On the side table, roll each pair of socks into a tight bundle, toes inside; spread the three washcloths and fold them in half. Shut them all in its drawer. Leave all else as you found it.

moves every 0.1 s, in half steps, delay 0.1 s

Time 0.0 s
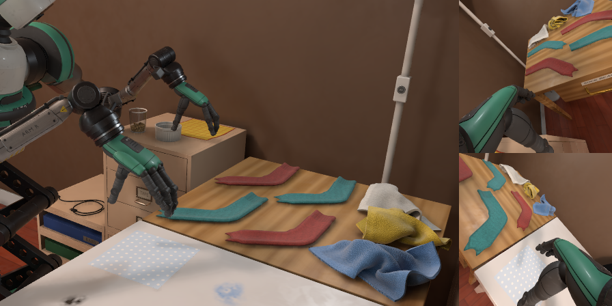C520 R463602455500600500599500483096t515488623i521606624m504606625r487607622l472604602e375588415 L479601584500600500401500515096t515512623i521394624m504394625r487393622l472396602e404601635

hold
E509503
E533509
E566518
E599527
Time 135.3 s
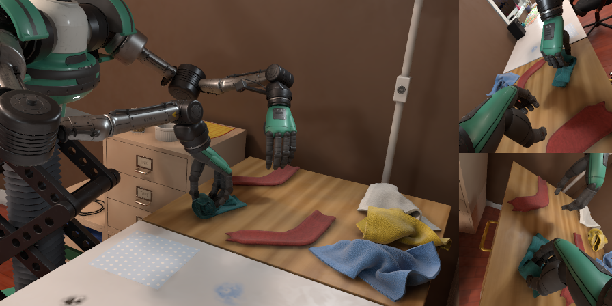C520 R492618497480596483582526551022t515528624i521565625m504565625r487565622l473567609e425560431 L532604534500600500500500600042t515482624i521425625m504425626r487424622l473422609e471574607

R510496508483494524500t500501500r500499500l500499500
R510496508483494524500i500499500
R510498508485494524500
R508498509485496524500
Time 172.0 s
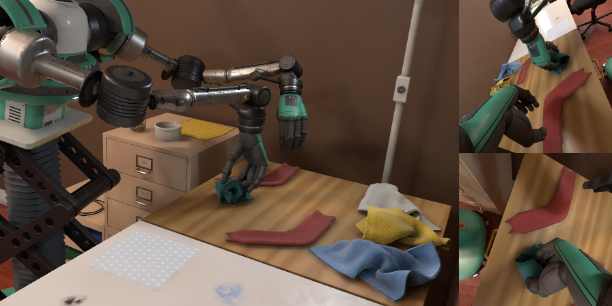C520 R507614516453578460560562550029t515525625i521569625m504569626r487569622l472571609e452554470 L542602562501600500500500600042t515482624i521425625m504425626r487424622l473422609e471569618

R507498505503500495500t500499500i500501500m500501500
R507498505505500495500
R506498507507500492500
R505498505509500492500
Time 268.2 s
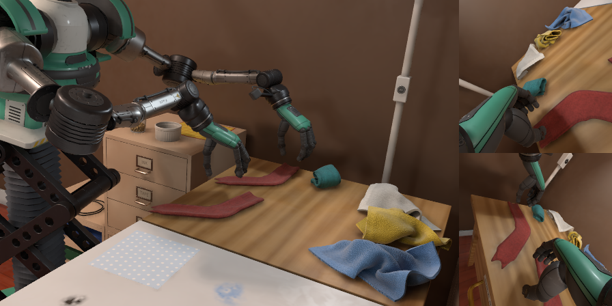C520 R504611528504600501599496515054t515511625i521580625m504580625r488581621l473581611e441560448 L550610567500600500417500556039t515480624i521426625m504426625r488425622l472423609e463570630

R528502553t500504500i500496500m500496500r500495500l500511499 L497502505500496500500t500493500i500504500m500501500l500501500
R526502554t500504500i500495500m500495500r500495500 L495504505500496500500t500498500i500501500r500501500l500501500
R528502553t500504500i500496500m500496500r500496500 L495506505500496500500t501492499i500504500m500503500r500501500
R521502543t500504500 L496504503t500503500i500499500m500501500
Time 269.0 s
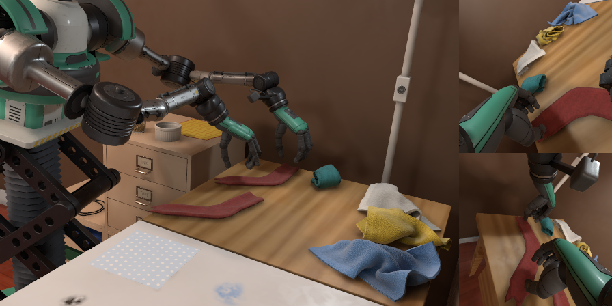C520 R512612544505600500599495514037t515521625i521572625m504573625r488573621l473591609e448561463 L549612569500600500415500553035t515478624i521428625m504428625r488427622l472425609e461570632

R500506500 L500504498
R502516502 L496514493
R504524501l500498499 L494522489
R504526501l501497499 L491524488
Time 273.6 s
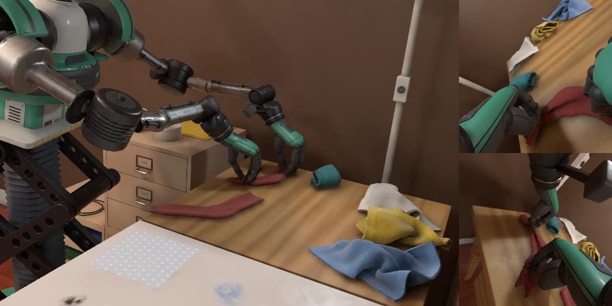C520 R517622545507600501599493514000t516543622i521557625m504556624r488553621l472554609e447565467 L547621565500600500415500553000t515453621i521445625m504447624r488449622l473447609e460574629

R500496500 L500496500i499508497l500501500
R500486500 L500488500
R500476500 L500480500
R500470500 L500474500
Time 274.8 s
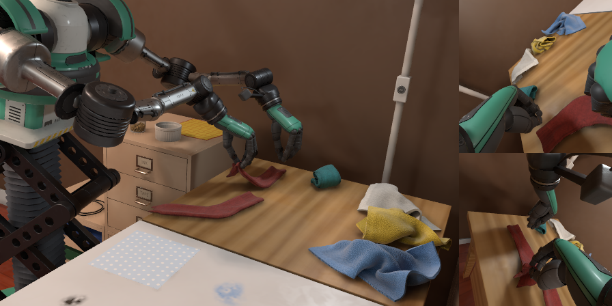C520 R511608535508600501599492511000t516544622i521558625m504555624r488553621l472554609e445561455 L541609554500600500417500555000t515458625i521448626m504449625r488449622l472448609e463573627

R479500466e485494468 L479500459500504500500t502488495
Lt501496499i500504499m500501500
R498500500
hold
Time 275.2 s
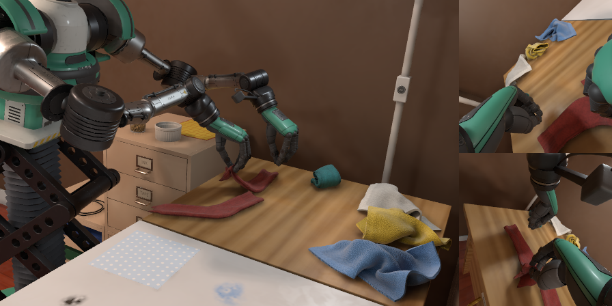C520 R508608531507600501599493510000t516544622i521558625m504555624r488553621l472554609e443560450 L539609549500600500418500557000t515457624i522448626m504449625r488449622l472447609e463574625

Lt501497499
Li500503499
hold
hold
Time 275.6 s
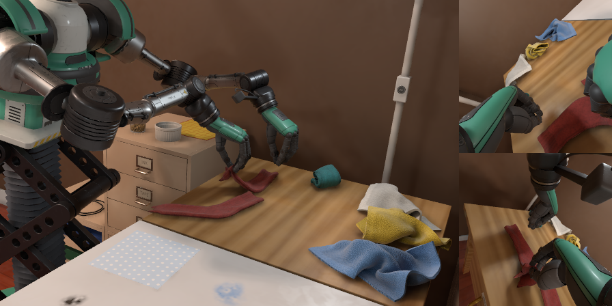C520 R508608531507600501599493510000t516544622i521558625m504555624r488553621l472554609e443560451 L539609549500600500418500557000t515457624i521448626m504449625r488449622l472447609e463574625

Li499503499
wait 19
Li500503499
hold
hold
hold
L493506504
L488512509500502500500t500498499i500502499
L484514512t500504500i500496500m500495500r500495500l500495500
L484512513500502500500i500498500m500497500r500497500l500497500
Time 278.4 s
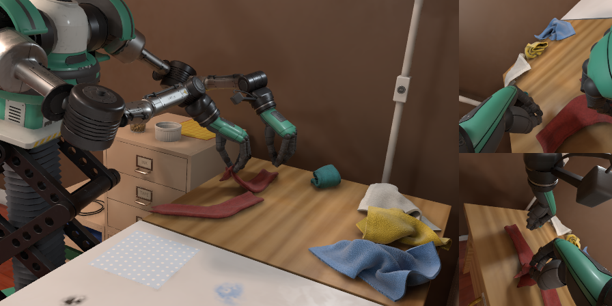C520 R508609531507600501599493510000t516544622i521558625m504555624r488553621l472554609e443560451 L537610550500600500418500557000t515457624i522448626m504449625r488449622l472447609e462574626

L484516513t500509500i500492500m500492500r500492500l500493500
L486516511500502500500t500503500i500498500m500497500r500498500l500497500
L486514511t500506500i499494499m500493500r500493500l500493500
L486514511500502500500t500510500i499491499m500490500r500491500l499489500
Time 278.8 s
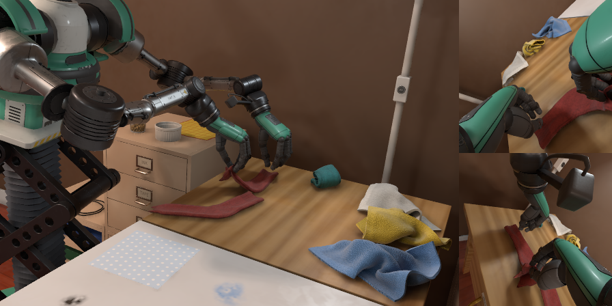C520 R508609531507600501599493510000t516544622i521558625m504555624r488553621l472554609e443560451 L534614553500600500419500558007t515464624i522442626m504443625r488442622l472440609e459575631

L489518506t500511500i499489500m500489500r500489500l499489500
L496520503r500492500l501492500
L500522500l501497500
L500522498
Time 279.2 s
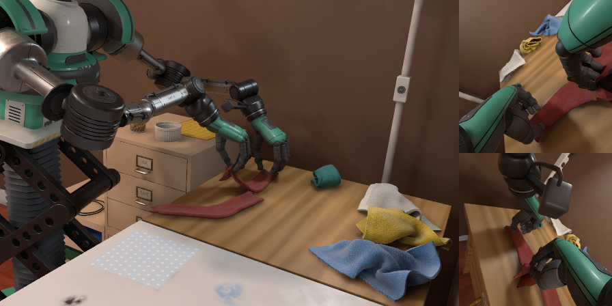C520 R508608531507600501599493510000t516544622i521558625m504555624r488553621l472554609e443560451 L533618554500600500419500559028t514475624i521431625m504432625r488431622l472429609e457576632

L498516498
L500508500500500502500
L500506502
L500506500502500502500
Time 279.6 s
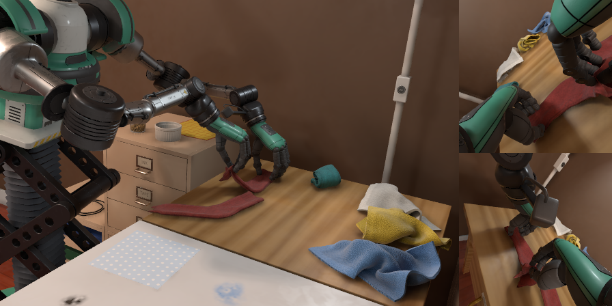C520 R508608531507600501599493510000t516544622i521558625m504555624r488553621l472554609e443560451 L532621554500600500419499559029t514475624i521431625m504431625r488430622l472428609e457576631

hold
Li501499500
hold
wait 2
Lt501497500i500501500r500505500l500504500
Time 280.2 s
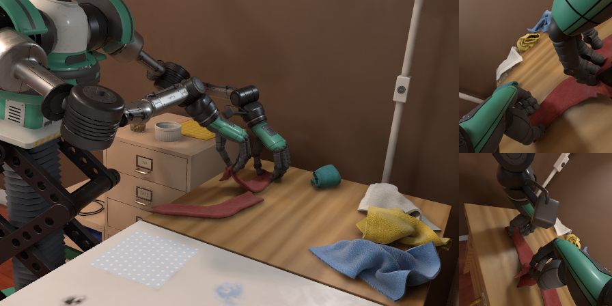C520 R508609531507600501599493510000t516544622i521558625m504555624r488553621l472554609e443560451 L533621554499600501419499559030t514475624i521431625m504431625r488430622l472428609e457576631

Lt501491498i500504499m501502499r500506500l500506500
L498504500500500500500t502485496i499507498m501504499
Lt501485496i499508498m500504499
Lr500501500
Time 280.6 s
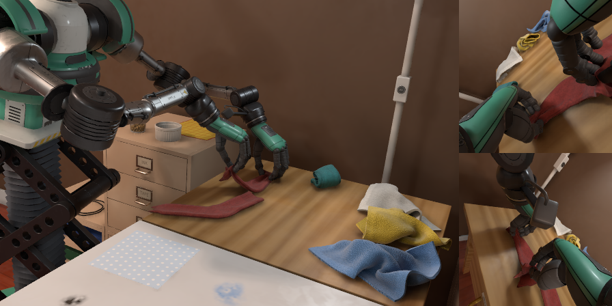C520 R508609531507600501599493510000t516544622i521558625m504555624r488553621l472554609e443560451 L532621554499600501419499559015t516464622i521436624m504434624r488436622l472434609e457576631

Lt500495499i500504500m500503500r500502500l500502500
L500500502498500500500t500497500m500503500r500503500
Lt500497500i500503500m500503500r500503500l500503500
L500500500500500498500t500496499i500504499m500503500r500503500l500503500
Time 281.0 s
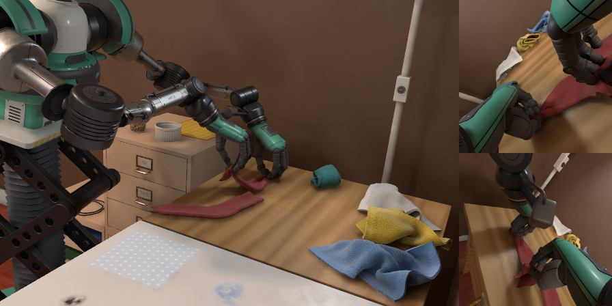C520 R508608531507600501599493510000t516544622i521558625m504555624r488553621l472554609e443560451 L532621554499600500419499559004t516458621i520440624m504438624r488439622l472436609e457576631

Lt500495499i500505499m500503500r500503500l500503500
Ll500503500
Li500505499m500503499r500502500
Lt500494498i500506499r500502500l500502500
Lm500503500r500502500l500502500
Lt500493498m500503500
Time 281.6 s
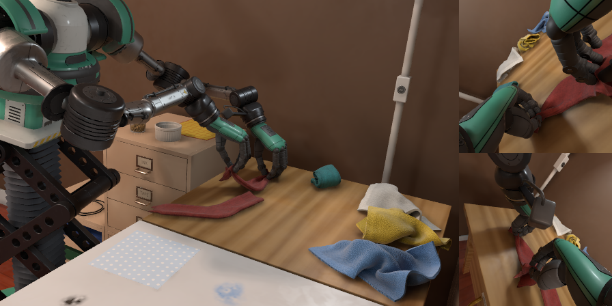C520 R508608531507600501599493510000t516544622i521558625m504555624r488553621l472554609e443560451 L532621554500600500419500559001t516457621i521441624m504441624r488443622l472441609e456576631

Li500506498r500502500
Lt501492497i500507498m500503499l501502500
Lm500503499r500502500
Li500508498
Lt500491497m500503499l500501500
Lr500501500
hold
Lt500490496i499508497m501503499r500501500l500501500
hold
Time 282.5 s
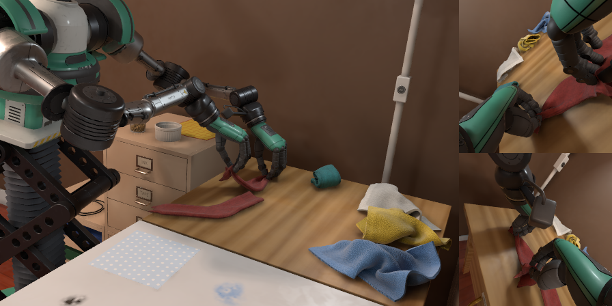C520 R508608531507600501599493510000t516544622i521558625m504555624r488553621l472554609e443560451 L533621554500600500419500559000t516457622i521442625m504444624r488447622l473445609e456576631

hold
Lm500503499
L498498500
R500498500 L498490500
L500482500i500509497
R500496500 L502476500r500501500
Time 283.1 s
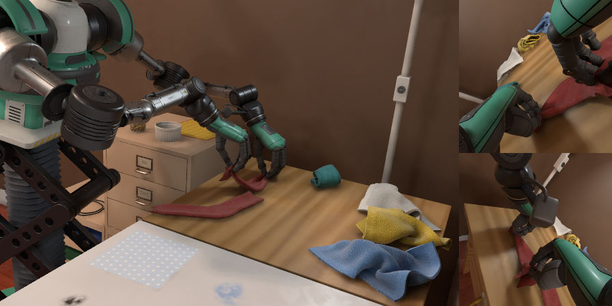C520 R508608531507600501599493510000t516544622i521558625m504555624r488553621l472554609e443560451 L532619554500600500419500559000t516457622i521442625m504445624r488447622l473445609e457576632

R498496498 L502472500
R495496497 L505466497
R494496493 L507460494l500501500
R494496491 L509458494
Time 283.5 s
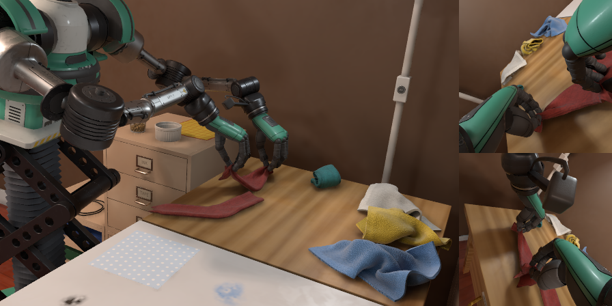C520 R507608530507600501599493510000t516544622i521558625m504555624r488553621l472554609e442560450 L533612554500600500419500559000t516456622i522442625m504445624r488448622l473445609e459574631

R489498488 L506464489
R481498477500502500500 L496480472500504500500
R475500466500504500500 L486494460500508500500
R472500465500506500500 L482498455500510500500
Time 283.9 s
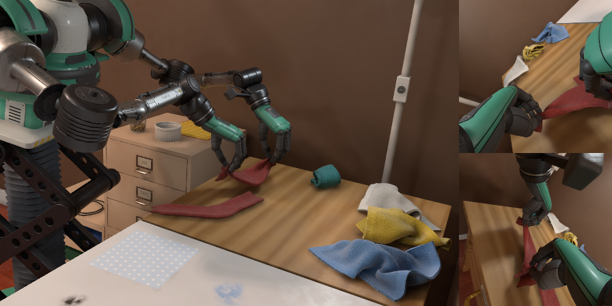C520 R504607525507600501599493509000t516544622i521558625m504555624r488553621l472554609e439560445 L533608548500600500421500561000t516456622i522442625m504445624r488448622l472446609e461574628

R472502465 L481500457500510500500
R472502465500504502500 L481500457500510500500
R472500463500506502500e475492468 L481498457500508500500
R472500463500506500500 L482498455500508500500
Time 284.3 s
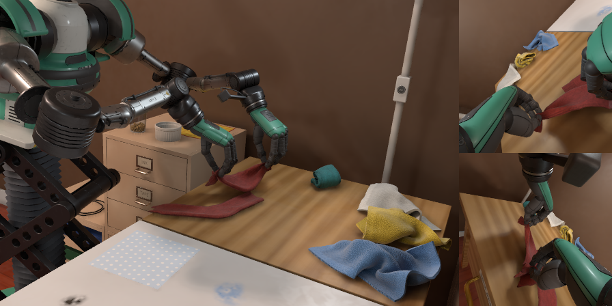C520 R498608519507600501600493505000t516544622i521558625m504555624r488553621l472554609e435560440 L529608540500600500425500566000t516456622i522442625m504445624r488448622l472446609e463575624

R472500463500504500500 L482498455498510500500
R472502465500504500500 L481500457500510500500
R472500465500504500500 L481500457500510500500
R472500465498506502500 L483498457500508500500
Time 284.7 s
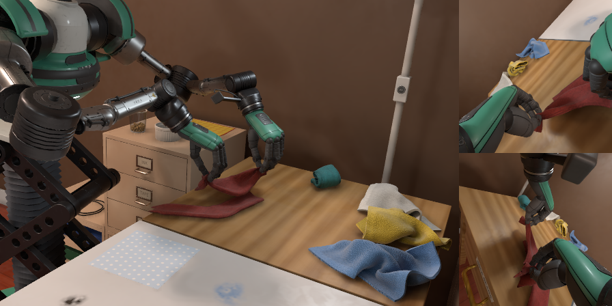C520 R492608510508600501600492501000t516544622i521558625m504555624r488553621l472554609e427559432 L525608529500600500430500572000t516456622i522442625m504445624r488448622l472446609e465577617

R474500463 L483498457500508500500
R474500463500504500500 L481498457500510500500
R472500463500506500500 L481498457500510500500
R472502465500506500500e466486474 L483498457500508500500e511498475
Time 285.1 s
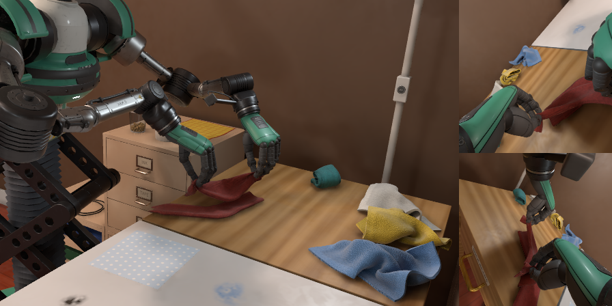C520 R486608502507600500600493497000t516544622i521558625m504555624r488553621l472554609e419558426 L521607520500600500435499576000t516456622i522442625m504445624r488448622l472446609e467578611

R472502465500504500500 L483498457498508500500
R472500465500504502500 L481498457498510500500
R477500470500504502500 L484498462500508498500
R488500484 L492498479500504498500
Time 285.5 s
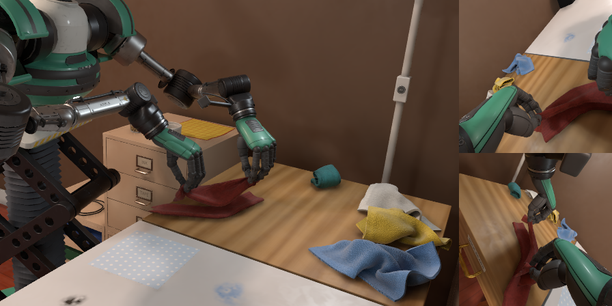C520 R481608495507600500600493495000t516544622i521558625m504555624r488553621l472554609e413555422 L518607512500600500440500580000t516456622i522442625m504445624r488448622l472446609e468578606

hold
hold
hold
hold
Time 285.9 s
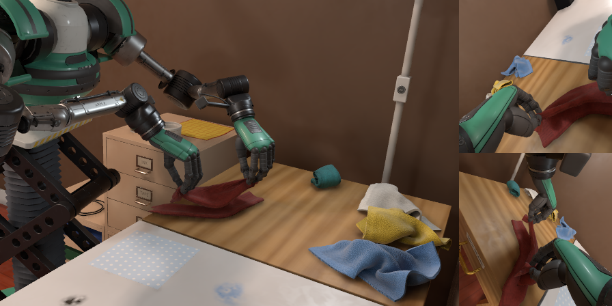C520 R480608494507600500600493494000t516544622i521558625m504555624r488553621l472554609e411555420 L517607510500600500441500581000t516456622i522442625m504445624r488448622l472446609e469578605

hold
hold
R500506498 L502508502
R501514496 L504516501
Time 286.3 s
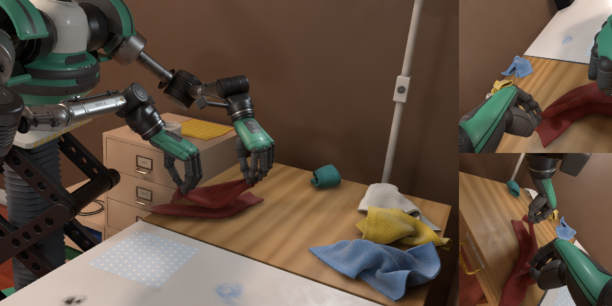C520 R480608494507600500600493494000t516544622i521558625m504555624r488553621l472554609e411555420 L517607510500600500441500581000t516456622i522442625m504445624r488448622l472446609e469578605

R503518495 L504518499
R504516497 L504516499
R502516498 L504516499
R504516497 L504518499
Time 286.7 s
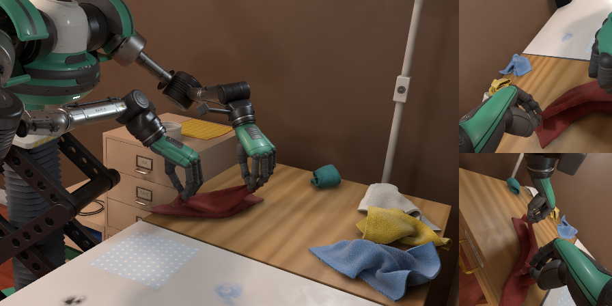C520 R480612493507600500600493494000t516544622i521558625m504555624r488553621l472554609e410556421 L518611510500600500441500581000t516456622i522442625m504445624r488448622l472446609e468579604

R504518497 L504518501
R504518501 L502518502
R504518501 L502518502
R504516501 L501516504
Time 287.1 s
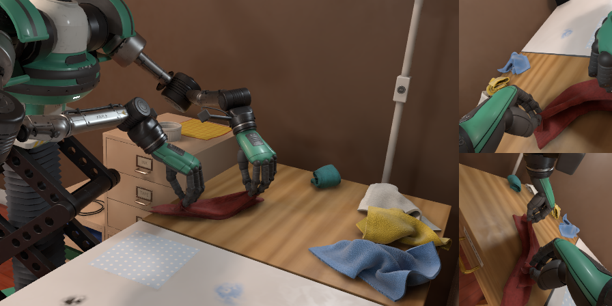C520 R482616493507600500600493494000t516544622i521558625m504555624r488553621l472554609e410558421 L519616510500600500441500581000t516456622i522442625m504445624r488448622l472446609e467580604

R505514503 L501514504
R505512503 L501512504
R503512504 L501510504
R503510504 L501510504
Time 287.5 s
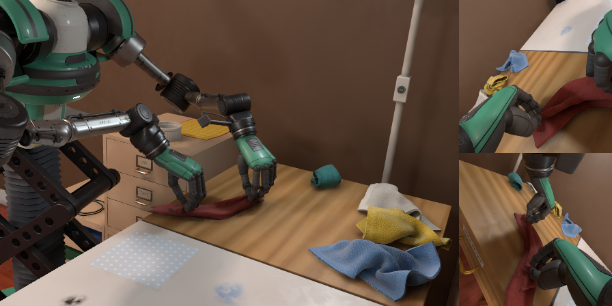C520 R482619493506600500600494494000t516544622i521558625m504555624r488553621l472554609e411559422 L519618511500600500441500581000t516456622i522442625m504445624r488448622l472446609e466581605

hold
R500502500
L498500500
hold
hold
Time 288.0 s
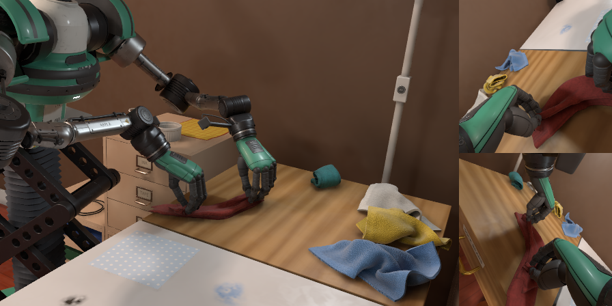C520 R483620494507600500600493494000t516544622i521558625m504555624r488553621l472554609e411560423 L520620511500600500441500581000t516456622i522442625m504445624r488448622l472446609e466581605

hold
R493500497 L495502503
R489500496 L489504506
R489500496t500507498i499492498 L491504506t501492497i499508497
R492500500t500506498i499493498m500499500 Lt501493498
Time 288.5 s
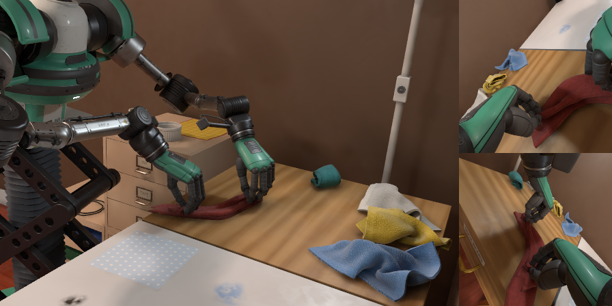C520 R481620493507600500600493494000t516544622i521558625m504555624r488553621l472554609e410560422 L518620512500600500441500580000t516456622i522442625m504445624r488448622l472446609e465582606

R494500501t500503499i499495498m500500501r500501500l500502500 Lt500497499i499506498m500500501r500498500l500498500
R496500501t499496501i500499500m500503501r500505500l500506500 Lt500505501i499501499m500497501r500494500l500494500
R496500499t499489502i500504500m500506501r500509500l500507500 Lt499510502i500497500m500494501r500492500l500492500
R494500499t499490502i500503500m500504500r500506500l500506500 Lt500510502
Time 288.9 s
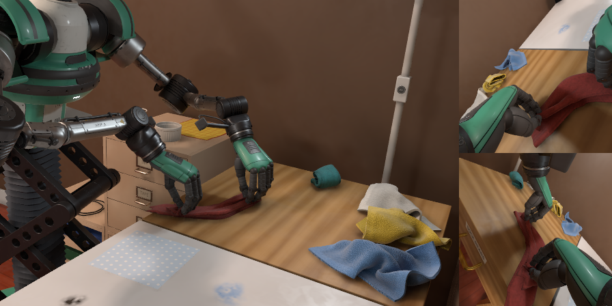C520 R480620493507600500600493494001t515541623i521558625m504557625r488556621l472558609e409560422 L518620512500600500441500581001t515459623i521443625m504443625r488444622l472442609e465582606

Rt500489501i500507500m500506500r500507500l500507500e502494498 Lt500510502i500494501m500494501r500494500l500493500
R496500501t500495501i500502500m500502500r500502500l500503500 Lt500505500i500497500m500497500l500496500
R494500501t500492500i500506500m500506500r500506500l500506500 Lt500505500i500495500m500496500r500495500l500495500
R494500499i500502500m500502500r500503500l500503500 Lt500502500i500498500m500499500r500498500l500498500
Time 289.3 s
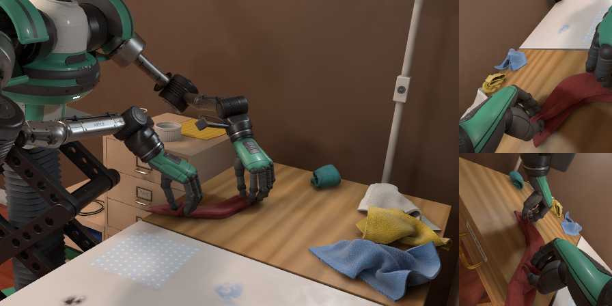C520 R479620493507600500600493494016t515531624i521563625m504563625r488563621l472565609e409559421 L518621512500600500441500581017t515469624i521438625m504437625r488437622l472435609e465582606

R494500499t500490500i500506500m500506500r500506500l500506500 Lt500505500i500495500m500496500r500495500l500496500
Rt500493500i500502500m500502500r500503500l500503500 Lt500503500i500497500r500497500
R496500501t500490500i500506500m500506500r500506500l500506500 Lt500505500i500495500m500495500r500495500l500495500
R494500499i500503500m500503500r500503500l500503500 Lt500503500i500498500m500497500r500498500l500497500
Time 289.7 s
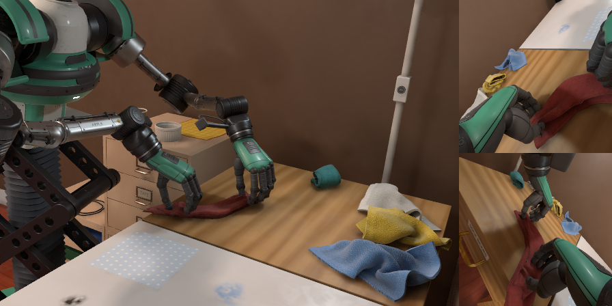C520 R478620493507600500600493494029t515524624i521568625m504568625r488568621l472570609e409559421 L518620512500600500441500581025t515473624i521433625m504433625r488433622l472431609e465582606

R494500499t500491500i500506500m500506500r500505500l500506500 Lt500505500i500496500m500495500r500496500l500495500
R496500501 L500496500t500503500i500498500m500497500l500498500
R496494501t500495500r500503500 L501486506t500503500i500497500m500497500r500497500l500497500
R498486500 L503474514t500503500i500497500m500498500r500497500l500498500
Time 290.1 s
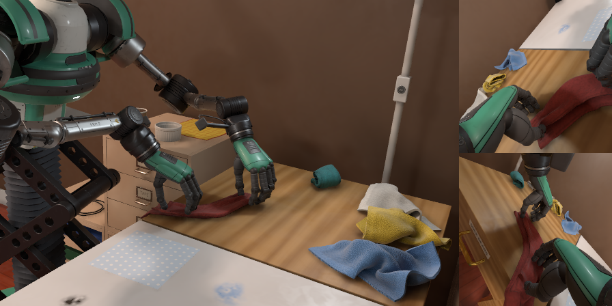C520 R477620493507600500600493494044t515515624i521574625m504574625r488574621l472577609e408559421 L518620512500600500441500581035t515478624i521429625m504428625r488428622l472426609e465582607

R500482500t500499501i500501500m500501500 L503470516t500502500i500498500r500498500
R500482502t500505500i500499500m500499500r500496500l500496500 L503468516t500502500i500498500m500499500r500498500l500498500
R500482500t501511500i500496500m500498500r500494500l500494500 L505470515m500499500
R500482500t500503500i500501500m500501500r500502500l501502500 L505470513
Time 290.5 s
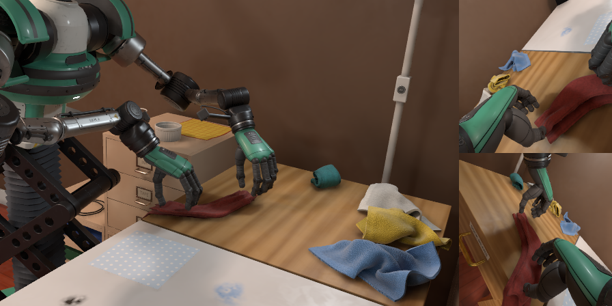C520 R477617493507600500600493494043t515516624i521574625m504574625r488573622l472575609e408558420 L519614516501600500441500580039t515480624i521426625m504426625r487425622l472424610e466579609

Rt500500501 L502480508
R500496500t499498500
Rl500501500
L500500500
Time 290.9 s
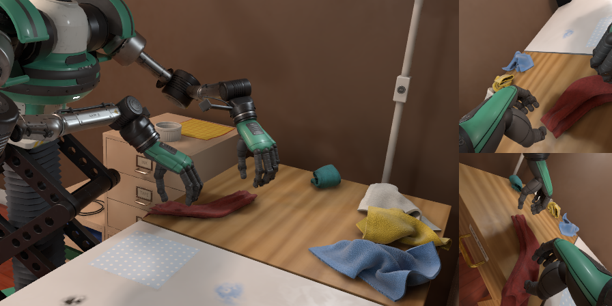C520 R477615493507600500600493494042t515518624i521575625m504576625r488576622l473578609e408557420 L519610517500600500441500581040t515481624i521425625m504426625r487425622l472423609e467579610

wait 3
Lt503499501i500497500
Lt525487499i501484500m500489502r500496500
Lt547466488i503455491m500468502r499481501l498492499
Lt548446471i504447481m500444493r497461496l493477493
Lt524437457i504456478m500438478r496447485l490465485
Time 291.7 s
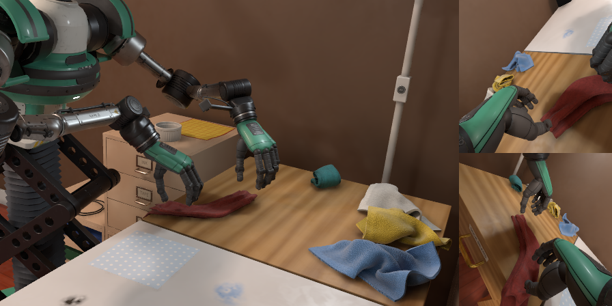C520 R477615493507600500600493494042t515518624i521575625m504576625r488576622l473578609e408557420 L519610517500600500441500581047t553460620i523394622m504403628r487412623l471418609e467579610

Lt493445459i503474480m500461481r497457481l492469483
Lt485467475m500484488r498472481l495478483
Lt494490492i501499498m500493494r499492493l498493494
Lt497503506i501507507m500516511r500506505
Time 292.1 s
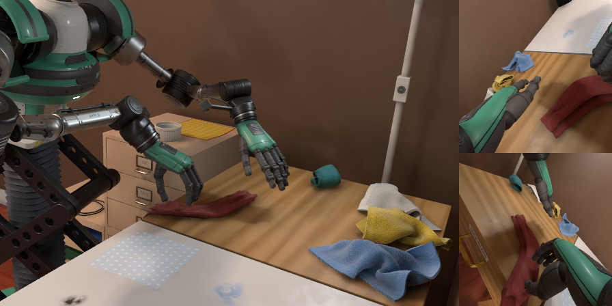C520 R477615493507600500600493494042t515518624i521575625m504576625r488576622l473578609e408557420 L519610517500600500441500581028t561399575i526359600m504353609r483362605l462383591e467579610

Lt494512514i502517514m501573516r502546520l501516511
Lt484517517i502520515m501605481r506591498l510560511
Lt476518514i501522514m501582444r507590452l516579479
Lt481513508r505551438l514559454
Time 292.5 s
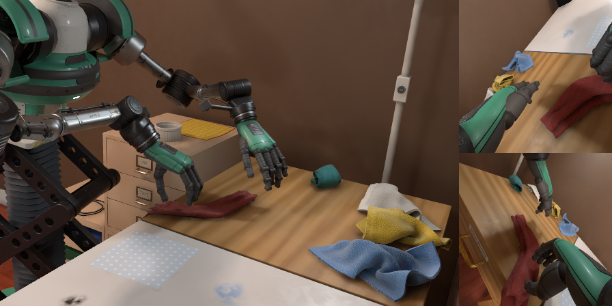C520 R477615493507600500600493494042t515518624i521575625m504576625r488576622l473578609e408557420 L519610517500600500441500581000t552409588i529374613m505426622r486411621l464404603e467579610

Lt489504499m500505475l509521456
Lt497502499i500504501m500500493
Lt500502501m500499495r500500497
R498500500t500498500i500502500m500502500r500502500l500502500 L496500501498504500500t500503502i500501500l500499498
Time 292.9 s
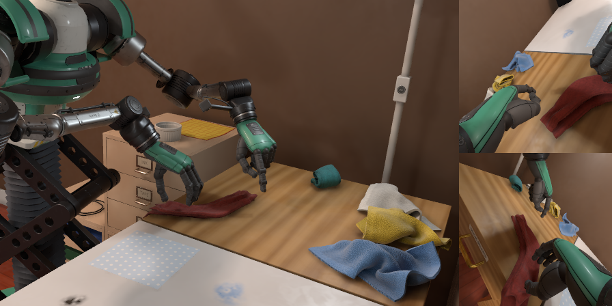C520 R477615493507600500600493494042t515518624i521575625m504576625r488576622l473578609e408557420 L519610517500600500441500581000t533419593i529389621m505461568r491462560l478463556e467579610

R494500501500502500500 L486504501494512499500t500502501
R490502500500502502500t500496500i500503500m500503500r500503500l500504500 L476508501491518498500
R488502502500502502500 L472508502489520498500
R488502502500502502500t500496500i500504500m500504500r500504500l500504500 L474508501487520499500
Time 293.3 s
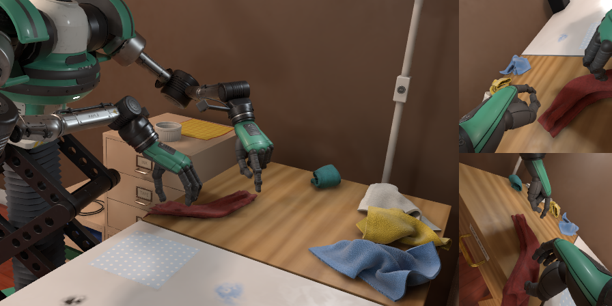C520 R476615493506600500600494493046t515516624i521577625m504578625r488578622l473580609e408557420 L517611517501600496447504585000t533422595i529390621m505459564r490463559l478462554e465579613

R488502502500502502500m500503500r500503500 L476508501487520499500
R488502500498502502500t500496500i500504500m500504500r500504500l500503500 L476508501489520496500
R488502500498502502500l500502500 L474508501489520496500
R486502503501502504500t501496500i500504500m500504500r500504500l500503500 L474508501489520498500
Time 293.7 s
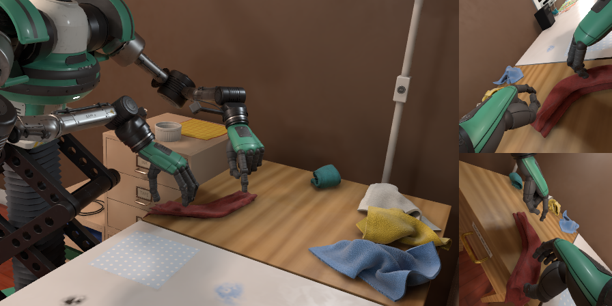C520 R474616493505600500600495492054t514512624i521581625m504582625r488582622l472584609e407558420 L511613517502599487461512591000t533422595i529390621m505459564r490463559l478462554e462581618

R486502503 L474510503489520498500
R488502500500502502500t500496500i500504500m500504500r500504500l500503500 L476510501487520499500
R490502500500502502500t500497500 L476510501487520499500
R488502502500502502500t500496500i500503500m500503500r500503500l500502500 L476508501489520498500
